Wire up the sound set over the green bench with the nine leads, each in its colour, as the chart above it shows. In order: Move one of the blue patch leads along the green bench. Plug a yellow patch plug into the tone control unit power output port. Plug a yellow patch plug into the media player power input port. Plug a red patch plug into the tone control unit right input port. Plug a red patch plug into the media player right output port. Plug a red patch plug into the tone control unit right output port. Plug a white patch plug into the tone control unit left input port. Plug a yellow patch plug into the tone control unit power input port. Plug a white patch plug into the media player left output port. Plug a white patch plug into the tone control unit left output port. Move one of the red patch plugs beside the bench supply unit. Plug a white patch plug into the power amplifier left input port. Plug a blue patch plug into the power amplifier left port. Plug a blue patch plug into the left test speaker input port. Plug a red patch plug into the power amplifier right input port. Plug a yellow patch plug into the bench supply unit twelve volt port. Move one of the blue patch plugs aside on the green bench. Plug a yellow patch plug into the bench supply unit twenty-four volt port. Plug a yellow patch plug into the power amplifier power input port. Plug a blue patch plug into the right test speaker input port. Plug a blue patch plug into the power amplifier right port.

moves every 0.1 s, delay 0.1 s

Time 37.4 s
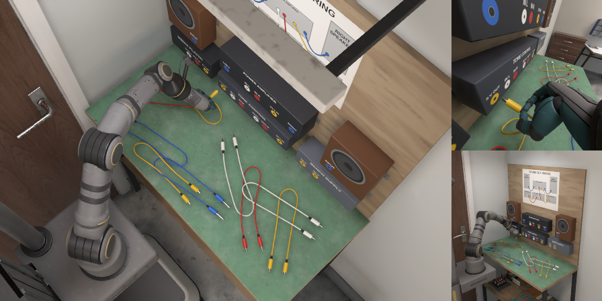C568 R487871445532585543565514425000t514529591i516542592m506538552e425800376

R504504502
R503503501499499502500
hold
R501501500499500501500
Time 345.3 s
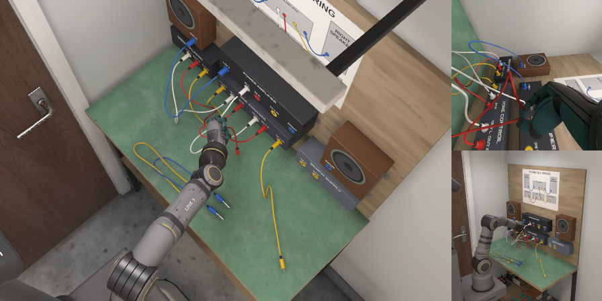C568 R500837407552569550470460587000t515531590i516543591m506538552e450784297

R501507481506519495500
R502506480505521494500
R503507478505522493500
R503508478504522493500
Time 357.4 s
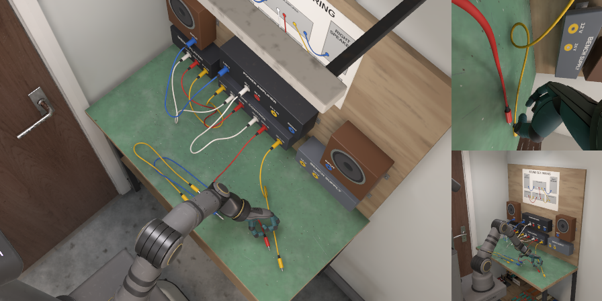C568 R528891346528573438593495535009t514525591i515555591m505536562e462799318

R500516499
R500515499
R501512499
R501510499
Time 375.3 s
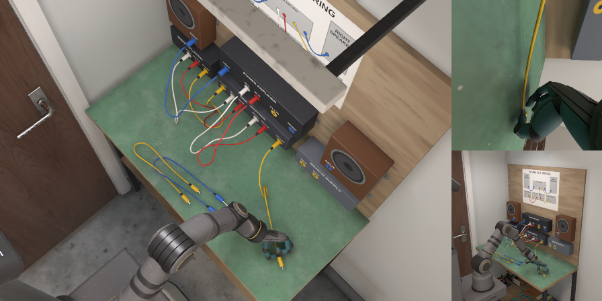C568 R538898331520573435596500529010t514524591i514555592m506537562e469802316

hold
Rt501504500i501495500
hold
hold
Rt500503500i500495500
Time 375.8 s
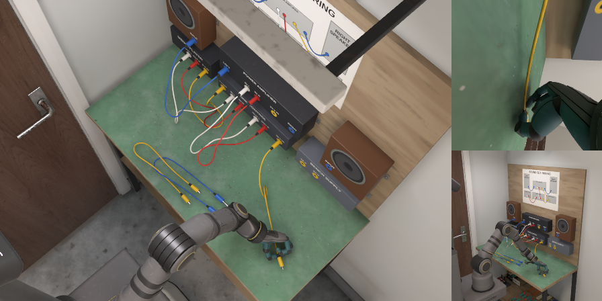C568 R538899330520573435596500529005t514526591i515552592m506537562e469802317

Ri500495500
Ri500495500
Rt501503500i501495500
Rt501502498i501497498
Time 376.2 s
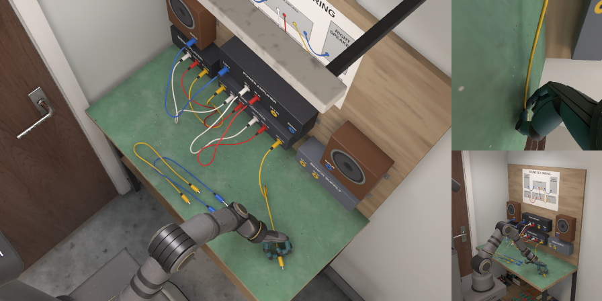C568 R538899331520573435596500529002t514528591i515548592m506537562e469802317

Rt501509495i502491494m500500498
Rt502515490i503486489m500500497
R499499500t502517490i503484489
R499495501t503518489i504483489m500500497
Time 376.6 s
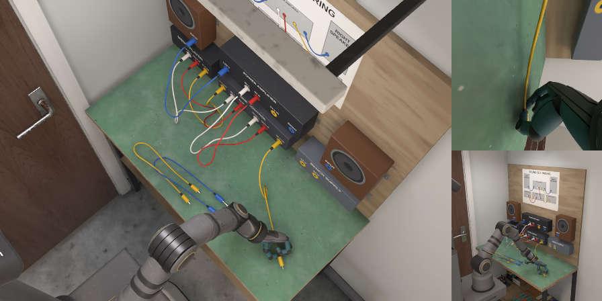C568 R538899330520573435596500529002t514528590i516548591m506537560e469802317

R499489502m500500497
R499483504t502515491i502487492
R499479505t501511494i502491495m500500497
R499478506t501509495i502492496
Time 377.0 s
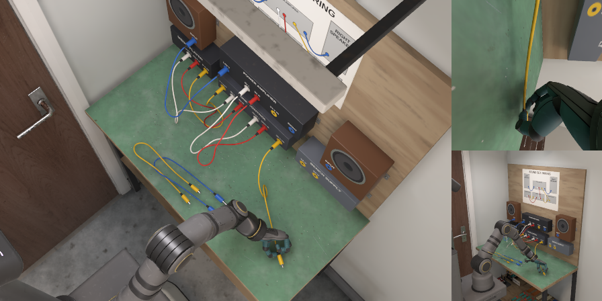C568 R537896331520573435596500529002t515528591i516547592m506537557e468800315

R499481505m500500498
Rm500500498
hold
hold
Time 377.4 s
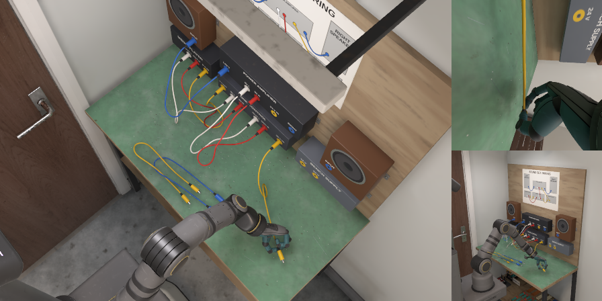C568 R537889333520573435596500529001t515528591i518547592m506537554e465797313

Rm500501499
hold
R500499501500498500500
R500499502500495499500
R500498504500491499500
R500497505501488498500
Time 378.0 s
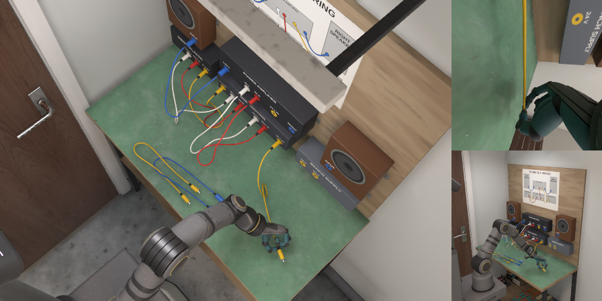C568 R537889334522573435595500532002t515528591i518547592m506538553e465797313

R501495508501485498500
R500494509501481497500
R500494510501479497500
R500494509502478497500
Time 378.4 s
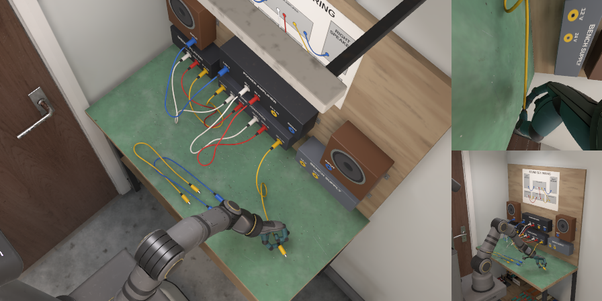C568 R537887337537573442587497550002t515528591i518547592m506538553e463795311

R500494509502478497500
R501494509503477497500
R501494510503477497500
R501494509503477497500
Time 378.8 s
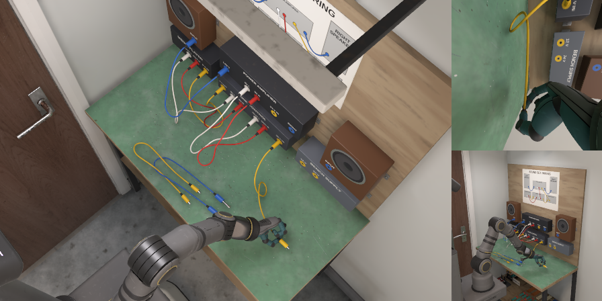C568 R538885341554572456569492571002t515528591i518547592m506538553e460791307

R501494509503477498500t502510495i499491494
R501494509503477498500
R501494510503477498500t503512494i501489493
R502494511503477498500t503514492i503488492
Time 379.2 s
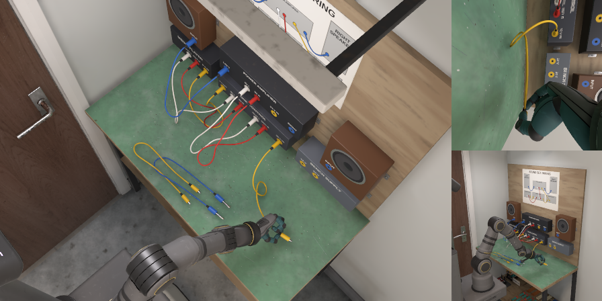C568 R538883345565572475547487587002t516528591i515547592m506538553e460789302

R502493512503477499500t502515491i503487491
R502492513503477499500t501515491i503487491
R503492514504477499500t500517490i504484489
R503492514504477499500
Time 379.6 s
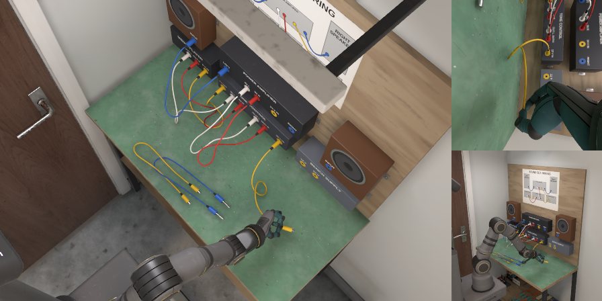C568 R539881350570571497521483596000t518530590i516545591m506538553e462789297

R504492514504477499500t500518489e518505481
R503492513504477500500i504483488e519507482
R504492514504477500500
R503492515504477500500
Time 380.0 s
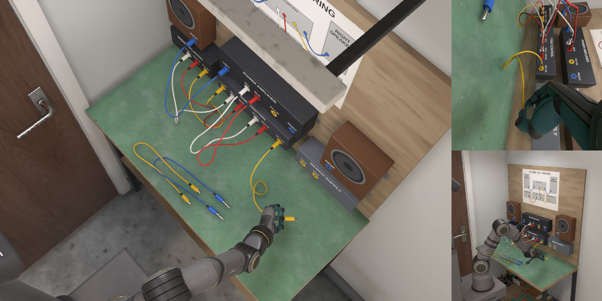C568 R540878355569570519494479598000t517530591i516545592m506538553e468790291

R503492518504476500500t500519487i504483487
R503492521504476501500t500518489i504484489
R503491524504477501500t500514492i503488492m500500499
R502491525503477502500t499510494i502491494
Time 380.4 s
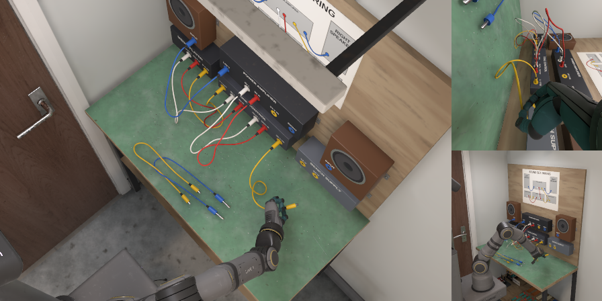C568 R541875363560569541468474591000t516530592i516544592m506538553e474794288

R501491528503478502500t500509495
R501489534502480502500t500509496i502493496
R503489537502484501500t500509495i502492495m500500501
R506491534502489501500t500510495m500500502
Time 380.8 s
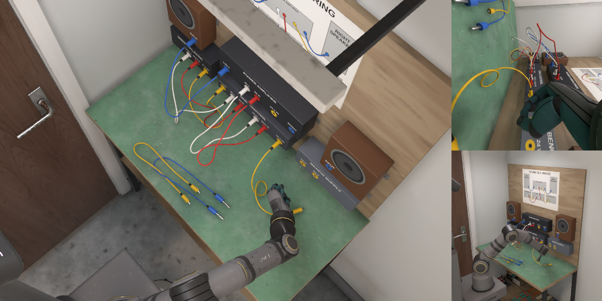C568 R541871374545569557446470579000t516534590i516541591m506538552e481800291

R508495526501493500500t500510494i502491494
R509498517501497500500t500511494m500499502
Rt500509495i502492495m499500500
Rt500504498i501497498m500500498
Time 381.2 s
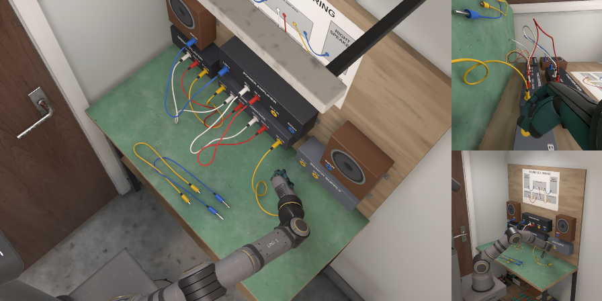C568 R543870383540568561440469574000t516534590i516541591m506537554e485806296

R501499500t499501499i500500499
Rt499500499m500500501
Rm500499503
Ri500499500m500500502
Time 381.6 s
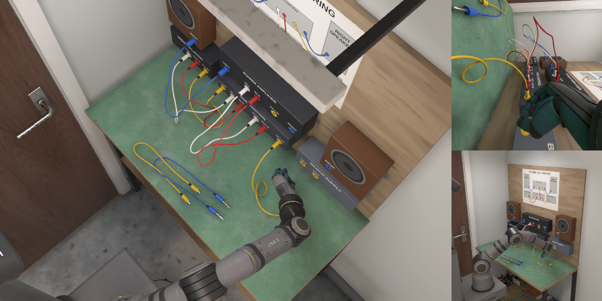C568 R543870383540568561440469574000t515533590i516543591m506538553e486807297

R500502497501503502500t500498500i500503501m500500502
R499504494502506504500t499493500i499509501m500500502
R499506491503510506500t499491501i498513501m500499506
R498507488504512508500t500492500m500499506
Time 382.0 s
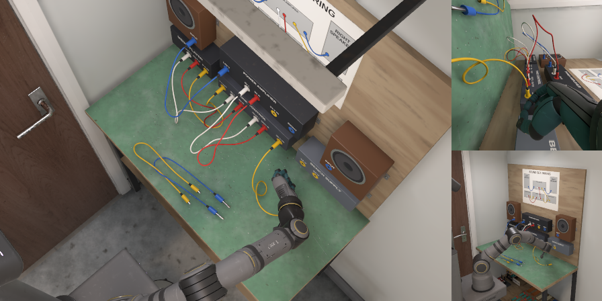C568 R543871382541568560444466576001t515529590i516548591m505537556e486807296

R499509487505515510500i499506500m500500505
R499510486506517511500t500498500
R499508489507518511500
R499506490507519511500t500501500i500499500
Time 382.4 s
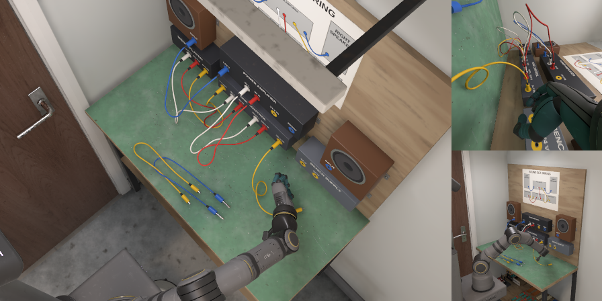C568 R543874378544570557464456582011t515523590i514556592m505537562e485804292

R499505492508519511500t500501500
R499505493508519511500
R499506493509518511500
R499506492509518511500
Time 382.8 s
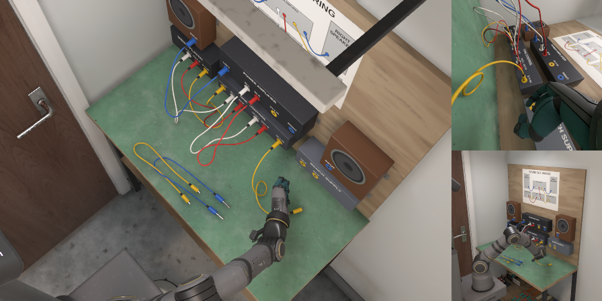C568 R543876375547571553490445583010t514524590i514555592m505537562e484803289

R499507491510518510500
R500506490510519510500
R500505492509519511500
R500504495506518512500
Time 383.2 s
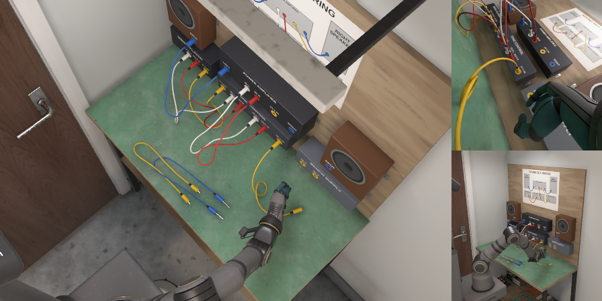C568 R542878372549571551516435575009t514524590i514555592m505537562e483802289

R500503497505518513500
R499502497504518513500
R500501497505519513500
R500501497505519513500
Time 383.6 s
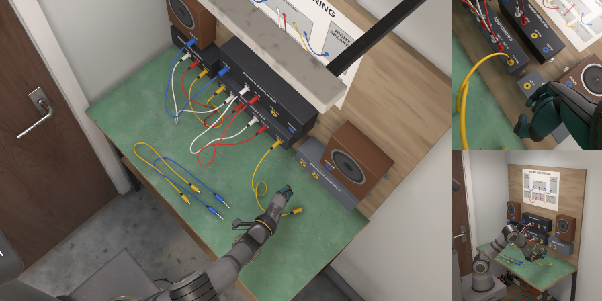C568 R542879370548575545541436564009t514524590i514555592m505537562e481800290

R500501497506519512500
R500502497506518512500
R500502497507519512500
R500502497507519511500
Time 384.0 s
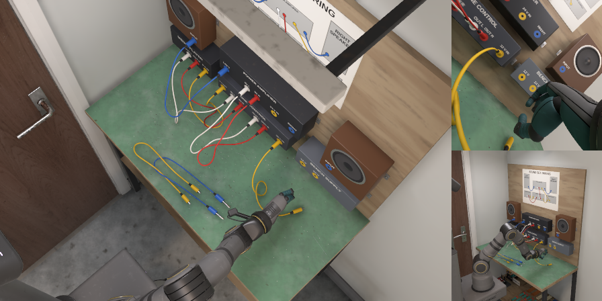C568 R542880369546579540561439550009t514524590i514555592m505537562e479798294

R500502496508519511500
R500502496508519510500
R500502496508519510500
R500503496508519509500e500502506
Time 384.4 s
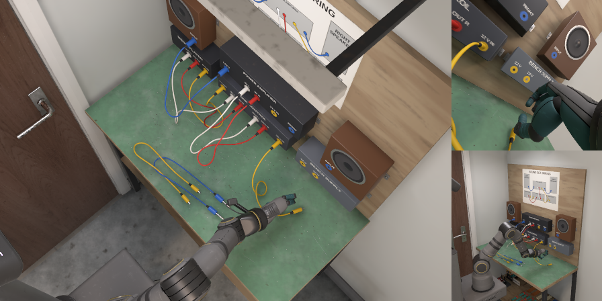C568 R542881367544582537580446525009t514524590i514555592m505537562e477798297

R500503496509519509500
R500503496510520509500
R500503496510520508500
R500503496510520507500
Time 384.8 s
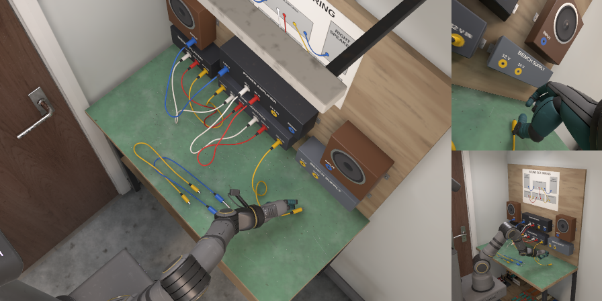C568 R542882366543583536589454499009t514524590i514555592m505537562e477798299

R500502496510519507500
R500502496510519507500
R499503496510519506500
R499503496510520505500
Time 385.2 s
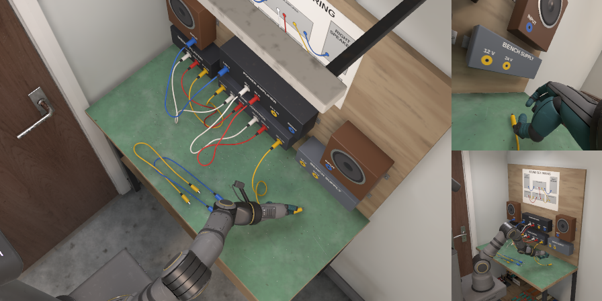C568 R542883365544582536589464473009t514524590i514555592m505537562e477799301

R500503496510520505500
R500503497511520505500
R500503497511520504500
R500503497511520503500
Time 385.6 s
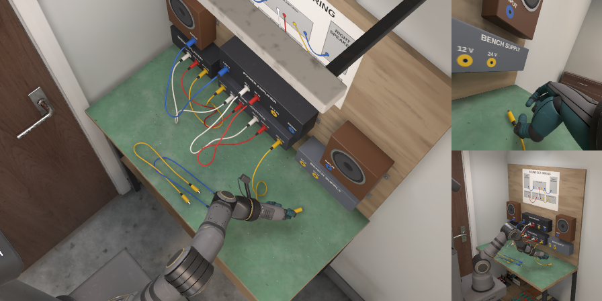C568 R542884363548580536581474448009t514524590i514555592m505537562e478802303

R500503497511520503500
R500502498511520503500e507511506
R499502498511520502500
R499502498510521502500
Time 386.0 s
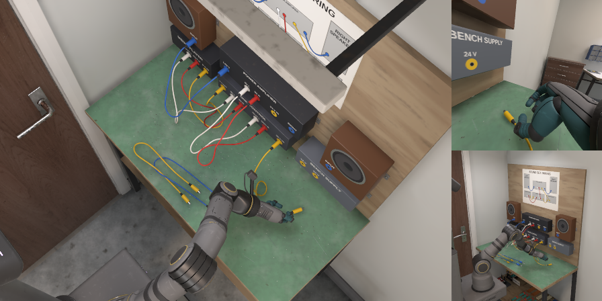C568 R542885363553578534568484429009t514524590i514555592m505537562e480805306

R499503498510520501500
R500505498510519501500
R503511498508515500500
R505517497505510500500
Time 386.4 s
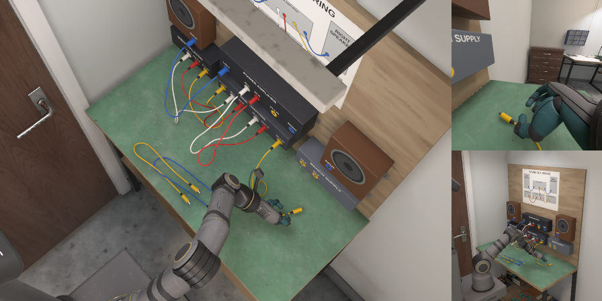C568 R542886362560574529547497412009t514524590i514555592m505537562e482808309

R506519498502505500500
R506516500
R504511501
R503507501
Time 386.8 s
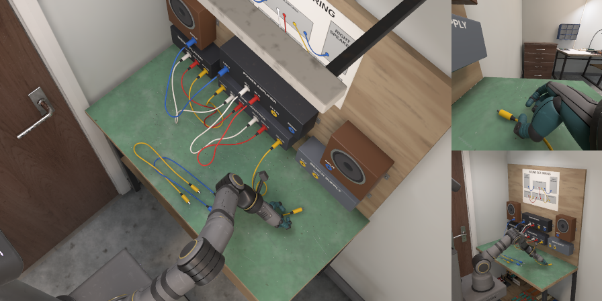C568 R544892361562573527541500409009t514524590i514555592m505537562e484813311

hold
hold
hold
R507505502
R512510504
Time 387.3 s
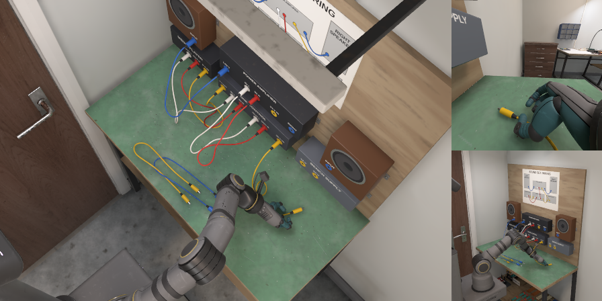C568 R544894362562573528541500409009t514524590i514555592m505537562e485815312

R513513505500499500500
R510512504
R506511502
R503510501
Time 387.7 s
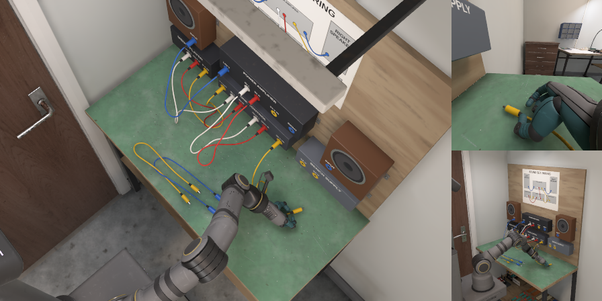C568 R548898363562573528541499409009t514524590i514555592m505537562e486819314

R501506500
R501503500
hold
Rt500502500i500498500
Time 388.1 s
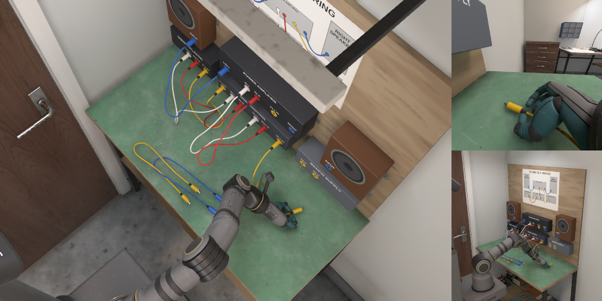C568 R549900364562573528542500409009t515524590i515555591m505537562e487821314

Rt500504500i501495500
hold
hold
R500502499i500496500
Rt499502501i500496501
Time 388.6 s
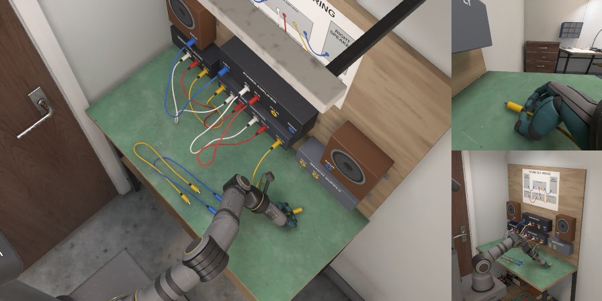C568 R549900364562573528542500409004t515527590i516551591m505537562e487821314

Rt499497501i500496501
Rt499497500i500496500
Ri500495500
Ri500495500
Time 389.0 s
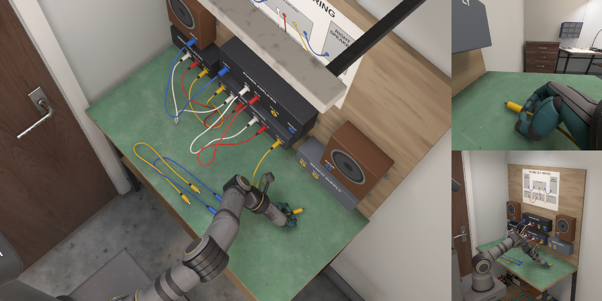C568 R549900363562573528542500409003t515527590i516547592m505537562e487821314

hold
Ri500496499
Rt500506498i501495497m500500499
Rt501513494i503490492m500500497
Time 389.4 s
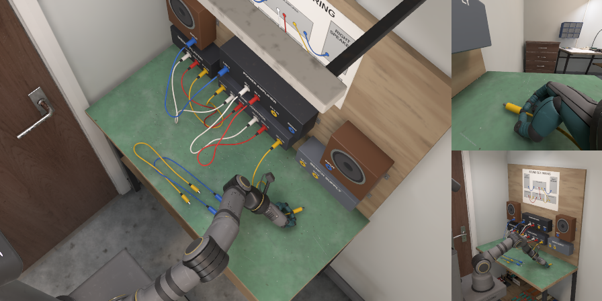C568 R549900363562573528541500409002t515525590i516542592m506537562e487821314

R500501500t502519491i504485488
R499497499m500500497
R498493499t502518490i504484487m500500497
R496486498t502517491i504485488
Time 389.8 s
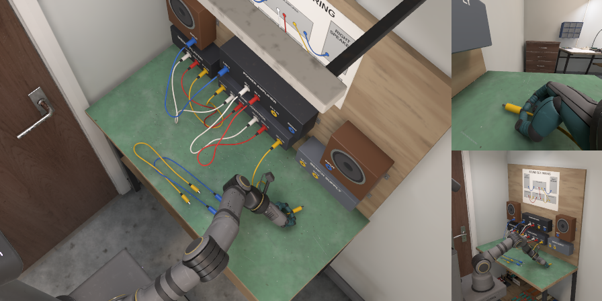C568 R548900364562573528542500409000t515528590i516542591m506537559e487821314

R495481498t501513494i503488491m500500497
R494478498t500509496i502491494
R494479498m500500498
R496485498m500500498
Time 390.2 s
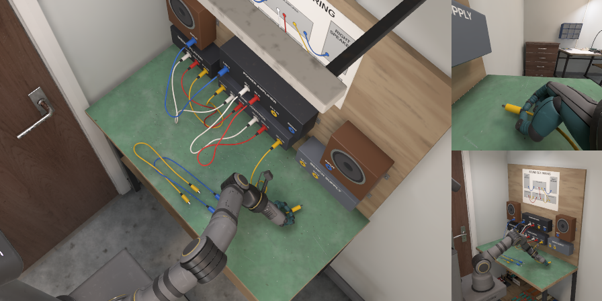C568 R547894363562573528542500409000t515528590i516542592m506537556e485816313

Rm500500498
hold
hold
R499492505502497501500m500501499
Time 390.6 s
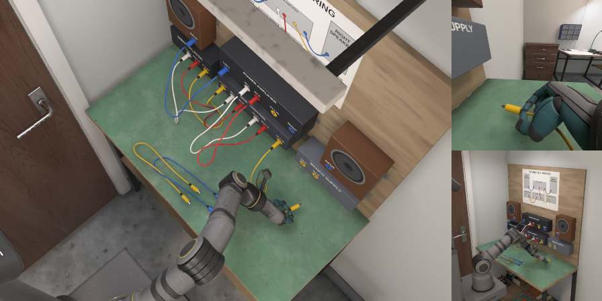C568 R546891363562573528542500409000t515528590i516542592m506537554e484813311

R496484511503494502500
R494473519504491503500e495485490
R492467525505488504500e494483488
R491462528506486506500
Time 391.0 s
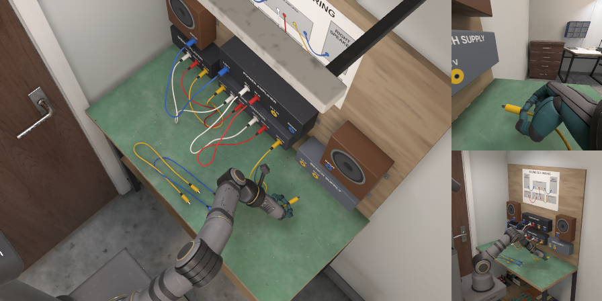C568 R544885367558574535548504413000t515528590i516542592m506538553e483811310

R491462529506486506500
R496468526504489505500
R501478522503492503500
R507489516
